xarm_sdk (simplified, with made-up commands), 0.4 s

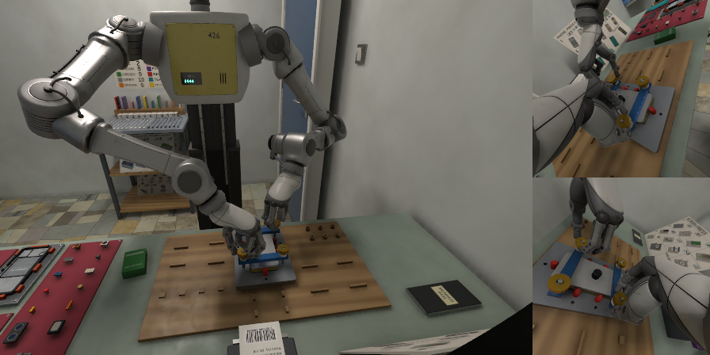R 574 85 79, 1 -1 -100, 29 96 -1, 25, tips 15 29 134, 26 70 135, 6 71 135, -10 46 61. L 465 187 82, -1 -1 -100, -78 63 0, 25, tips 15 -29 134, 25 -70 134, 6 -70 134, -11 -44 66. Base. Camera 1088 63 544, -88 14 -45, 15 99 1
right.set_servo_cartesian([573.6, 85.2, 79.1, -179.4, 0.5, 163.4])
right.set_gripper_position(209)
right.move_thumb(15.0, 28.7, 134.0)
right.move_index(25.5, 70.2, 135.4)
right.move_middle(6.1, 70.6, 134.6)
right.move_ring(-10.4, 46.0, 60.6)
left.set_servo_cartesian([465.2, 187.5, 81.7, 179.9, -0.8, -128.7])
left.set_gripper_position(205)
left.move_thumb(15.0, -28.8, 133.9)
left.move_index(25.2, -70.1, 134.3)
left.move_middle(6.2, -70.0, 134.3)
left.move_ring(-10.7, -43.6, 66.1)
base.move(0.0, 0.0, 0.0)

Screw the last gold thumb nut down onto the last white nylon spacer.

right.set_servo_cartesian([577.3, 83.8, 80.3, -179.7, 0.0, 188.0])
right.set_gripper_position(151)
right.move_thumb(15.6, 37.8, 132.0)
right.move_index(25.2, 66.4, 134.0)
right.move_middle(6.7, 68.2, 133.6)
right.move_ring(-10.8, 43.4, 70.1)
left.set_servo_cartesian([465.9, 187.9, 81.7, 179.9, 0.2, -103.5])
left.set_gripper_position(133)
left.move_thumb(16.0, -40.3, 131.6)
left.move_index(24.7, -68.3, 134.4)
left.move_middle(6.3, -66.9, 133.5)
left.move_ring(-10.7, -44.0, 69.6)
base.move(0.0, -0.1, 0.0)
